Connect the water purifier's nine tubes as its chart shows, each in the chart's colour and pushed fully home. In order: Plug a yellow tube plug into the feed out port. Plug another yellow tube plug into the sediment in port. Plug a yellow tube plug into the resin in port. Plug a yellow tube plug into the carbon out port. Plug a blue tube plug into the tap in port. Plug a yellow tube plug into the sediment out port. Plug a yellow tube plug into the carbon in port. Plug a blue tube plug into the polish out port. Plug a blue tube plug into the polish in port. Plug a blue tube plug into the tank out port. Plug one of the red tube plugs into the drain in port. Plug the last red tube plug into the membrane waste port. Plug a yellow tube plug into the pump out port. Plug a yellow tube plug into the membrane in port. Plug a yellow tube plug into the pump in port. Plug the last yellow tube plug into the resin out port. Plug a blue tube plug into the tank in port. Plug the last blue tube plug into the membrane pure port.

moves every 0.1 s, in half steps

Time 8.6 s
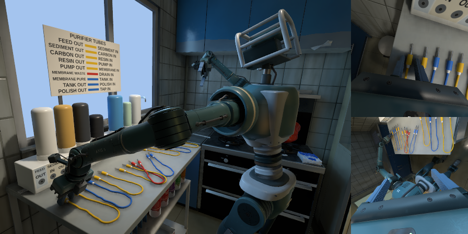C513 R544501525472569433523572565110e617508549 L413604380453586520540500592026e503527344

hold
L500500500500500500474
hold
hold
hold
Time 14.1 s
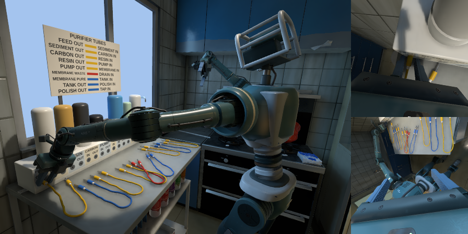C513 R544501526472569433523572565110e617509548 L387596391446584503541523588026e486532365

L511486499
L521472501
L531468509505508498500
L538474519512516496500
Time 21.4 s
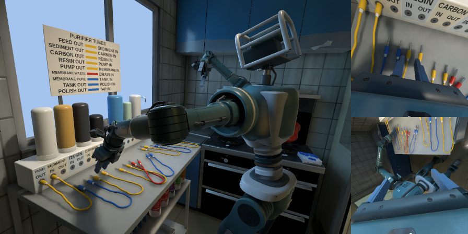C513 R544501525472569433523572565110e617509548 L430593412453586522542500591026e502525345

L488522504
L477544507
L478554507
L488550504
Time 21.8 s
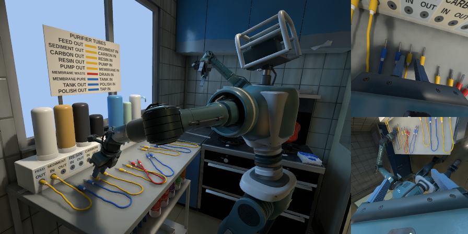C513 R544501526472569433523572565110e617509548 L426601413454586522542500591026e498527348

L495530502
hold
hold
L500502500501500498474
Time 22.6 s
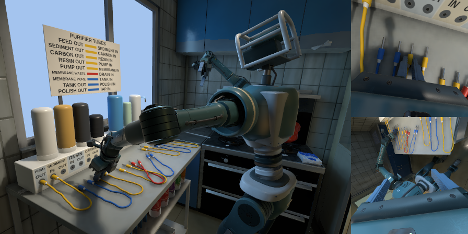C513 R544501525472569433523572565110e617509548 L426604413454586522542499591012e497527350

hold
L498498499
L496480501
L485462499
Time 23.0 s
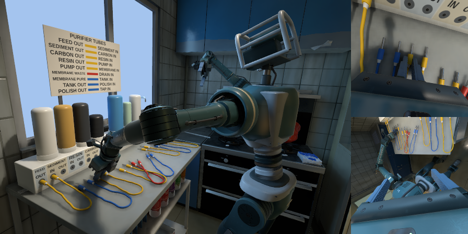C513 R544501525472569433523572565110e617509548 L425603413454586522543499591012e497527349

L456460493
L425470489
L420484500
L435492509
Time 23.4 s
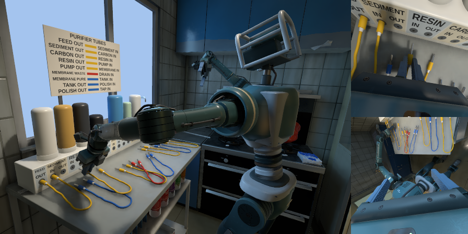C513 R544501525472569433523572565110e617509548 L413596413455586523543499590013e493529354

L463496508
hold
hold
L500500500
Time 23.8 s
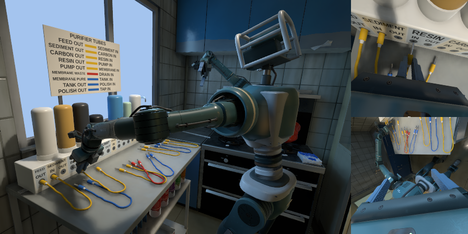C513 R544500525472569433523572565110e617509548 L409596414454586523543499590012e491530357

hold
L500500500497500497500
L500500500496500494500
L499500502496500494500
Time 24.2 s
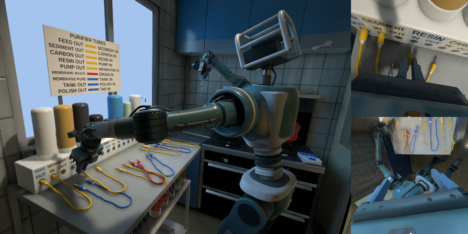C513 R544501525472569433523572565110e617509548 L409596414457588521542500591012e490530357

L499500502496500492500
L500498500498500493500
L498498499498500493500
L500500500496500492500
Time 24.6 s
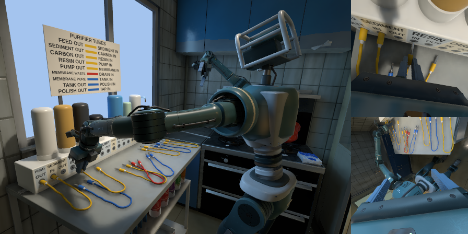C513 R544501525472569433523572565110e617509548 L409596414461590519543499590012e489531359

L499500502496498492500
L500500500496500492500
L499498497496500492500
L500498500496500492500
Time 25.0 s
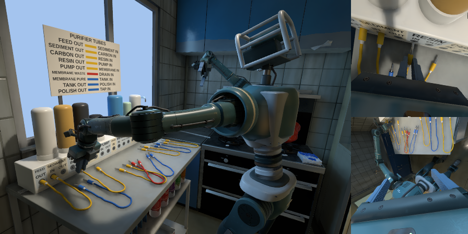C513 R544501525472569433523572565110e617509548 L409596414466592517542499591012e487531362

L499500502496500492500
L495500502496500492500
L488500504498500495500
L477500511
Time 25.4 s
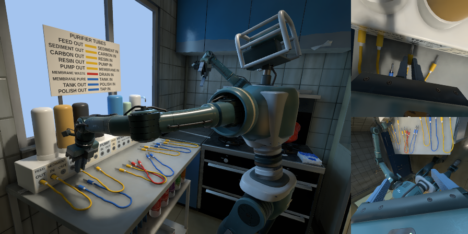C513 R544501525472569433523572565110e617509548 L407596415471595515543499591012e485532366

L465498515
L461496516501498504500
L458496517502498507500
L456496517503498510500
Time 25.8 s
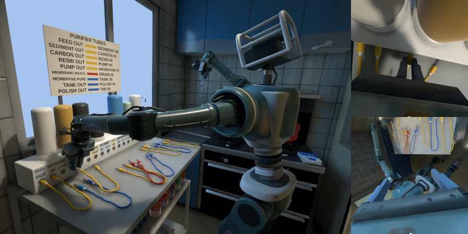C513 R545500525472569433523572565110e617509548 L402596417472595514542499591012e482534373

L454496518
L464496513
hold
hold
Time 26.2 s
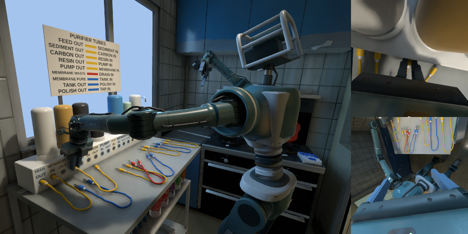C513 R545500525472569433523572565110e617509548 L401596418473595514542499591012e481535376

hold
L484498503503498510500
L499498497502498505500e507488479
L501500498
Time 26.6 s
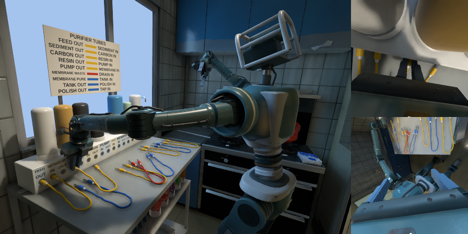C513 R544501526472569433523572565110e617509548 L400596418472595514542499591012e481534375

L501500498501500503514
hold
hold
hold
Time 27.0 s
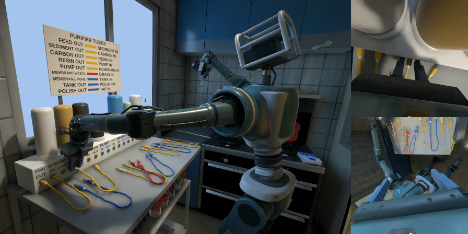C513 R544501526472569433523572565110e617509548 L400596418471595515542499591026e481533374

L503498499
L507484498
L513470500500502500500
L525470513502510505500
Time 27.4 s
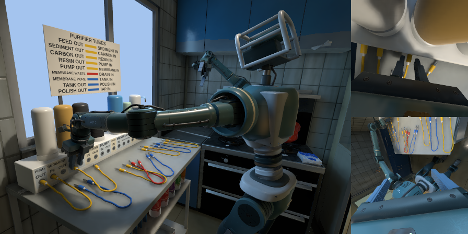C513 R544501525472569433523572565110e617509548 L403592418471594515543499590026e482532372

L537482528505518510500
L545494537508524513500
L546500543510528514500
L548508544510528514500
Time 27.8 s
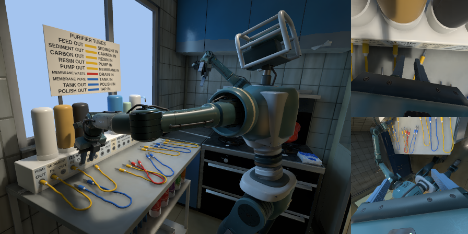C513 R544501525472569433523572565110e617509548 L412590426465590526559500581026e486531363

L546512543510528514500
L539514535509524510500
L528512524508516507500
L514508513505508504500
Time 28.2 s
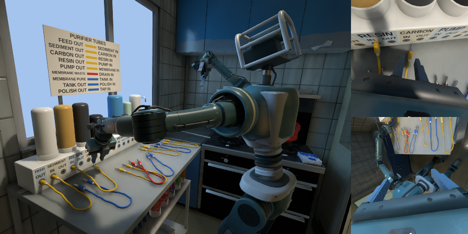C513 R544501525472569433523572565110e617509548 L419593432463585536570500572026e489530359

hold
L500500500
hold
L497504501
L490524509499502497500
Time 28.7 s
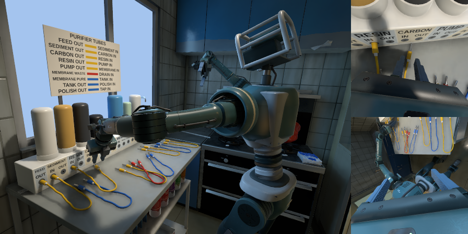C513 R544501525472569433523572565110e617509548 L419594433463585537570500571026e489530359

L484544516
L484554516
L490548509
L497530503500500500500
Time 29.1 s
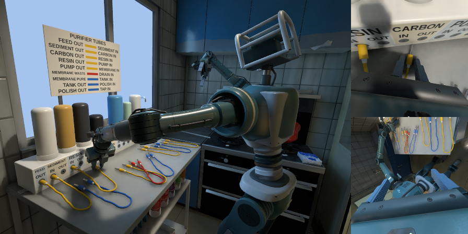C513 R544501526472569433523572565110e617509548 L416604435464586537571500571026e486533364

hold
hold
L498502499500500500474
hold
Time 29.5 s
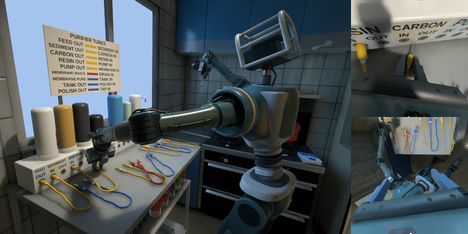C513 R544501525472569433523572565110e617509548 L416604435464586537571500571017e486534364

L500502500
hold
L502500501
L508482501500498500500
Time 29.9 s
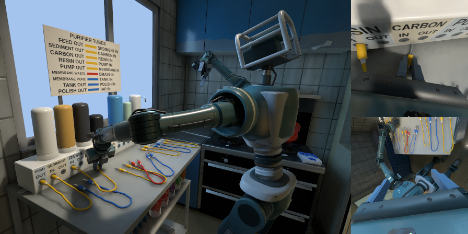C513 R544501526472569433523572565110e617509548 L416604435464586537571500571012e486534364

L515464501498492499500
L516462508500482500500
L515474518500472500500
L511486523500466500500
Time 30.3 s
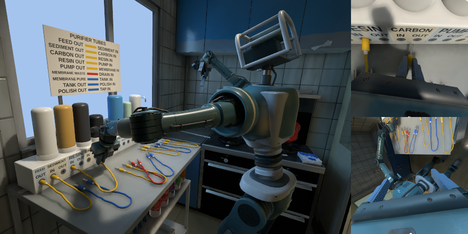C513 R544501525472569433523572565110e617509548 L420597437459586531559500580012e487532363

L510490525498466499500
L508494520500472500500
L506494515500478500500
L504498508501488498500
